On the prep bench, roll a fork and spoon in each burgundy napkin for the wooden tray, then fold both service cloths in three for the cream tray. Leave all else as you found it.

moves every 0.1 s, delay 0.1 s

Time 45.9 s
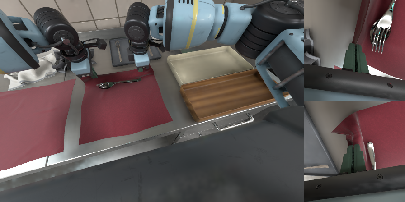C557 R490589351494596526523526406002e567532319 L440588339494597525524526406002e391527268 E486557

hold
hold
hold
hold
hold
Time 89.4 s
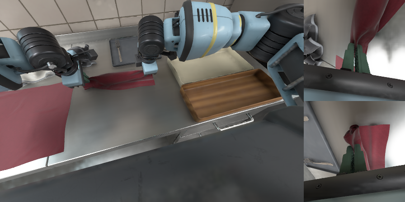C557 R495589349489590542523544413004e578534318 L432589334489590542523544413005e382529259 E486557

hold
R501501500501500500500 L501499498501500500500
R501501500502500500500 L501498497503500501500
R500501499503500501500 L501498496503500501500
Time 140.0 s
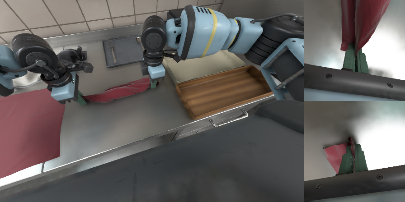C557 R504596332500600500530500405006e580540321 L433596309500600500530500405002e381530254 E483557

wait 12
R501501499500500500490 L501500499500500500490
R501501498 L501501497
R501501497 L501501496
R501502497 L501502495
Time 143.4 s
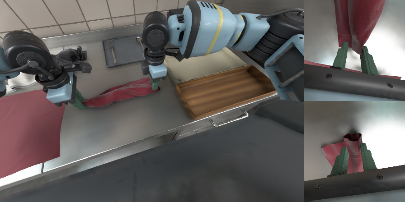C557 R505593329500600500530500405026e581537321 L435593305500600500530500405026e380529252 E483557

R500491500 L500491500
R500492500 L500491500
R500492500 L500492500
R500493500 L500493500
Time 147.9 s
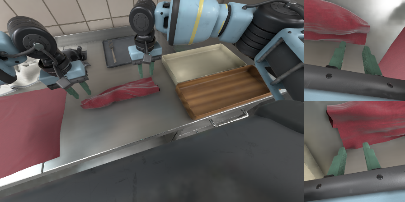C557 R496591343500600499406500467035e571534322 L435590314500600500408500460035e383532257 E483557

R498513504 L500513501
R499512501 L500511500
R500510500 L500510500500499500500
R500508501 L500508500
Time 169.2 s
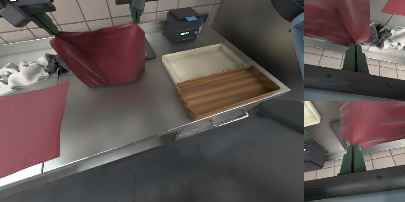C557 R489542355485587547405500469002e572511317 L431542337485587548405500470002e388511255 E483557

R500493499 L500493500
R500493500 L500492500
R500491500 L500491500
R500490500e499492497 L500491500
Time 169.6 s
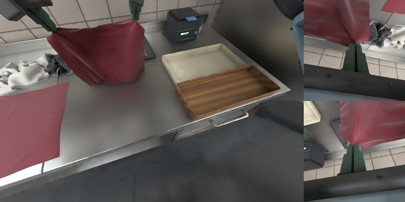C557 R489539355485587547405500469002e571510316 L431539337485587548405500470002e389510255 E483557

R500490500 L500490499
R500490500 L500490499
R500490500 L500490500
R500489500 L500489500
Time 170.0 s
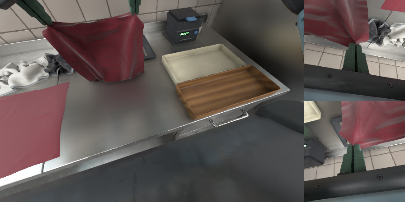C557 R489535355485587547405500469002e570507315 L431535337485587548405500470002e390508255 E483557

R500489499 L500489499
R500489499 L500489499
R500489500 L500489500
R500489500 L501489500
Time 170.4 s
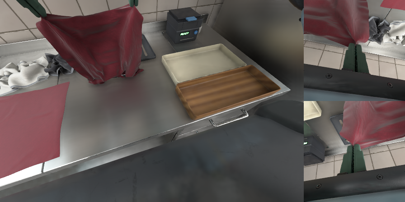C557 R489530355485587547405500469002e569505314 L431530337485587548405500469002e391506255 E483557

R501489499 L501489499e504492498
R501489499 L500489499
R500489499 L500489499
R500490499 L500490499
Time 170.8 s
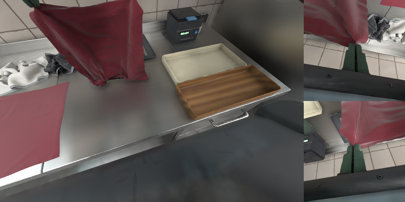C557 R489525355485587547405500469002e568503313 L431525336485587548405500469002e392503254 E483557

R501491499 L501491499
R501491498 L501491498499501500500
R501491497499500499500 L501491496
R501492495e499492496 L501492495499500500500
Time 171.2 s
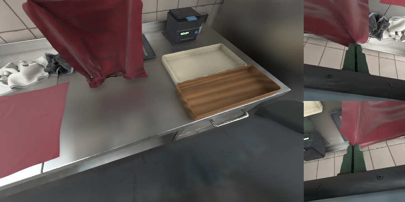C557 R490520354485587547405500469002e568501312 L432520336485587547405500470002e394501254 E483557

R502493494 L502493494
R503493494499500500500 L503493494499500500500
R502494494 L502494494
R502494494499500499500 L502494494499500499500
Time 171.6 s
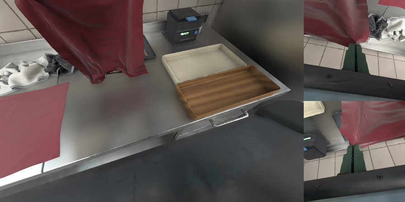C557 R490517352485588546405500469002e568499311 L432518333485587546405500470002e394499253 E483557

R501495495 L501495495499500499500
R501496496 L501495496499500500500
hold
R501499499 L501499499
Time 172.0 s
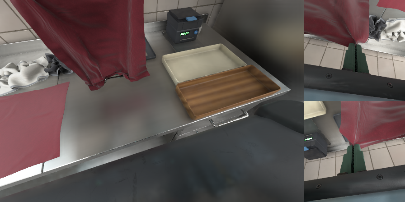C557 R491515350486588545405500469002e568498311 L433515331486588545405500470002e395498253 E483557

hold
hold
hold
hold
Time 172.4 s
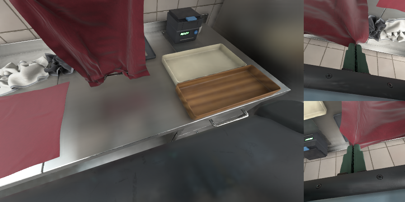C557 R491515349486588545405500469002e568498310 L433515331486588545405500470002e395498253 E483557

hold
hold
hold
hold
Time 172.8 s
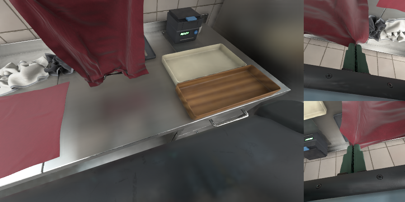C557 R491515349486588545405500469002e568498310 L433515331486588545405500470002e395498253 E483557

hold
hold
hold
hold
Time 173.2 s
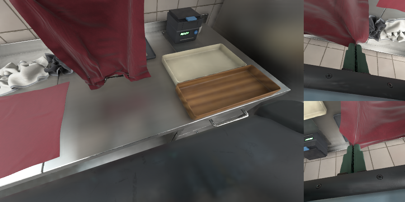C557 R491515349486588545405500469002e568498310 L433515331486588545405500470002e395498253 E483557

hold
hold
hold
hold
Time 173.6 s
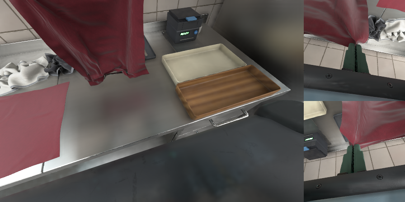C557 R491515349486588545405500469002e568498310 L433515331486588545405500470002e395498253 E483557

hold
hold
hold
hold
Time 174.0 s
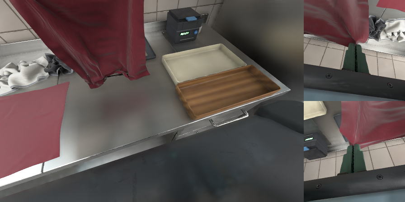C557 R491515349486588545405500469002e568498310 L433515331486588545405500470002e395498253 E483557

hold
hold
hold
hold
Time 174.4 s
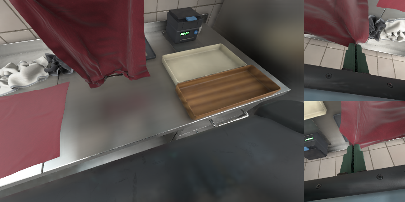C557 R491515349486588545405500469002e568498310 L433515331486588545405500470002e395498253 E483557

hold
hold
hold
hold
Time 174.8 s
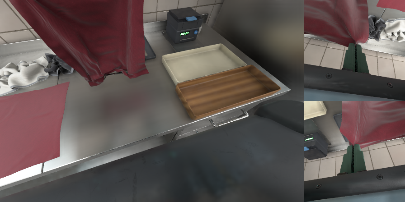C557 R491515349486588545405500469002e568498310 L433515331486588545405500470002e395498253 E483557

hold
hold
hold
hold
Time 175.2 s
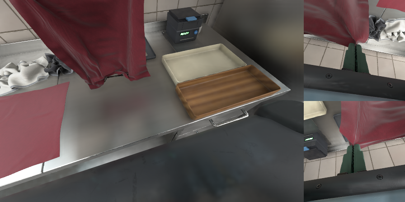C557 R491515349486588545405500469002e568498310 L433515331486588545405500470002e395498253 E483557

hold
hold
hold
hold
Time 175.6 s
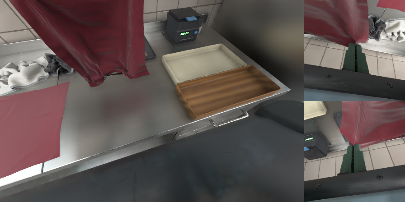C557 R491515349486588545405500469002e568498310 L433515331486588545405500470002e395498253 E483557

hold
hold
hold
hold
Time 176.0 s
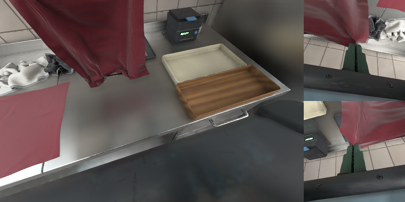C557 R491515349486588545405500469002e568498310 L433515331486588545405500470002e395498253 E483557

hold
hold
hold
hold
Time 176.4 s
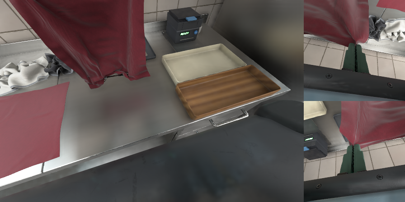C557 R491515349486588545405500469002e568498310 L433515331486588545405500470002e395498253 E483557

hold
hold
hold
R500504501499500500500 L499504501
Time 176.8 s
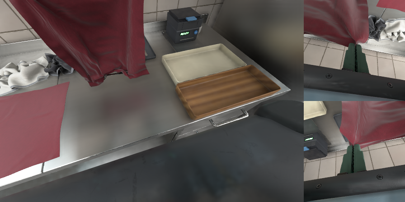C557 R491515349486588545405500469002e568498310 L433515331486588545405500470002e395498253 E483557

R499508502 L499508502499500499500
R499510503498500500500 L499510502498500499500
R499510502 L499510502
R500510501498500499500 L500510501499500500500
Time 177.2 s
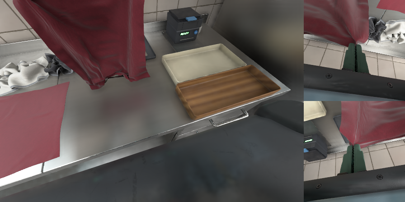C557 R491518350486589543405500469002e568499311 L433518332487589543405500470002e394499253 E483557

R500511501 L500511501498500500500
R499512501498500499500 L499512501498500499500
R500512501 L500512501498500499500
R500512500498500500500 L500512500498500499500
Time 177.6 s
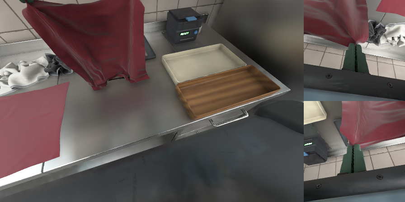C557 R491522351487590541405500469002e568502313 L433522332487590542405500470002e393502254 E483557

R500513499498501500500 L501513499498500500500
R501514498497501499500 L500513498497500499500
R501513497496500498500e501503501 L500513497497500499500
R502513494496500499500 L502513494496500499500
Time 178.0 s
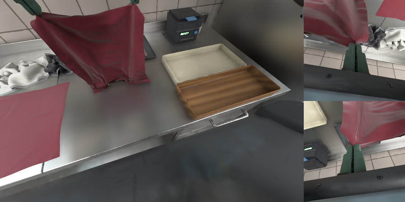C557 R491529350488592538405500470002e568505314 L433529332488592538405500470002e392504255 E483557

R503513491496500499500 L503514491496500499500
R505514488496500498500 L504514488496500498500
R505514485495500498500 L505513485495500498500
R505514483495500499500 L505513483495500499500e495502496
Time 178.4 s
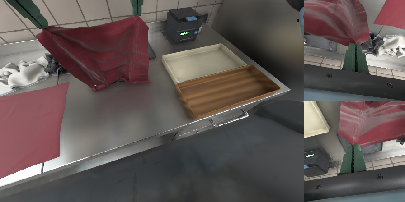C557 R492535347490594532405500470002e569506315 L434535328490594533405500470002e390507255 E483557

R506514481495500499500 L505514482495500499500e494502495
R507514480495500498500 L506515480495500498500e493504495
R507515480495500498500 L507516479495501498500
R506516480495500498500 L506516480495501499500
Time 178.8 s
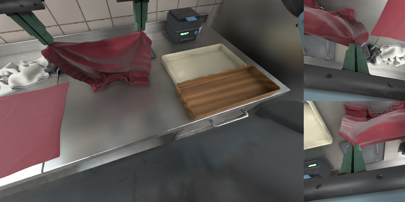C557 R495541338492596525405500470002e572509316 L436541320492596526405500469002e388508253 E483557

R507516480495500498500 L506516481495500499500
R507518480495500498500 L507517481495500498500
R507519480495500499500e507506501 L507518480495500498500
R507519480495500499500 L506519479495500498500
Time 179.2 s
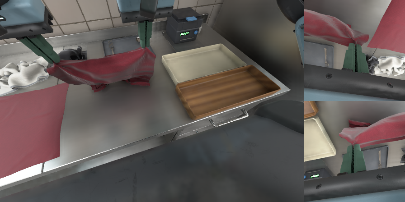C557 R497549329494598518405500470002e575512317 L439549311494598519405500470002e385512251 E483557

R507519479495500498500 L507520479495500498500
R506520478495500498500 L507520479495500499500e496504497
R507521478494500498500 L507521478495500499500
R508521478494500499500 L507520477495500498500
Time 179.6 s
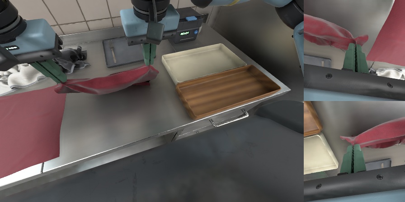C557 R500556321496599512405500470002e578515317 L442556303497599512405500470002e382514250 E483557

R508521477495500499500 L507521478495500498500
R507520478495500498500 L507520479495500498500
R507520479495500498500 L507519479495500499500
R507518479495500498500 L507519479495500499500
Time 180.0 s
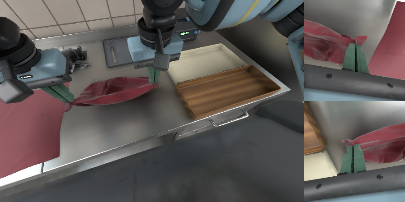C557 R503565311498600504405500470002e580520318 L445565293499600505405500470002e380519249 E483557

R507517480495500499500e504507501 L507518480495500498500
R506516481495500499500e504506501 L506516481495500498500
R506515482495500498500e500506501 L506515482495500499500
R506515483496500498500 L506515483495501499500
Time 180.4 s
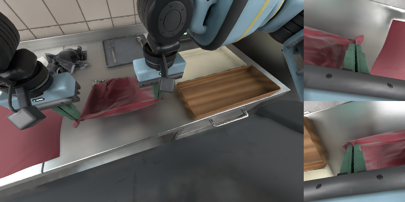C557 R506575301501600496405500470002e581524319 L448575283501600496405500469002e379523249 E483557

R505514483496500499500 L505514484496501498500
R505513484495500499500 L505513484496500498500e497505498
R505513484495500498500 L505513484496500499500
R505512485496500499500 L505512485496500499500
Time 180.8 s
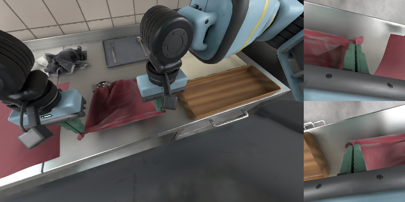C557 R509581293503599489405500470002e581527320 L451581275504599490405500470002e378525249 E483557

R505511486496500499500 L504511486496500498500
R505510487496500499500 L504511487496500498500
R504510487497500499500 L504511487496500499500
R504510488497500499500 L504510488496500499500
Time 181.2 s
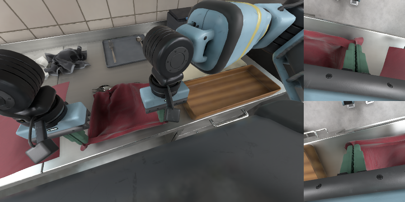C557 R511585288505599484405500470002e581531320 L452585269505599485405500470002e378529249 E483557

R504509489496500499500 L504509489497500499500
R503508489496500499500 L503508489497500499500
R503507490497500499500 L503507490497500499500
R503507491498500499500 L503507491497500499500
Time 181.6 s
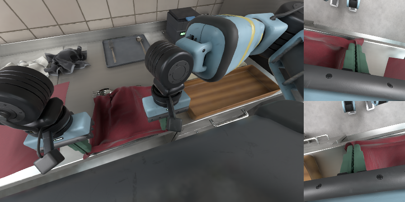C557 R512589282506597479405500470002e581534320 L454590264507598479405500470002e378532249 E483557

R503507491498500499500 L503506491497500499500e501502501
R503506492497500499500 L503506492e501500501
R502504493 L502505494498500500500
R501502496499500500500 L501503496
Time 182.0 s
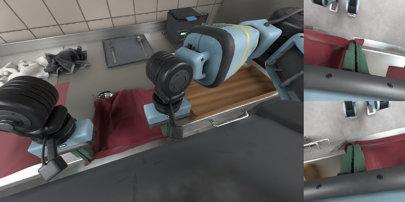C557 R514592278508597475405500470002e581537321 L455592260508596475405500470002e378533250 E483557

hold
hold
hold
R500500500500500500518 L500500500500500500518
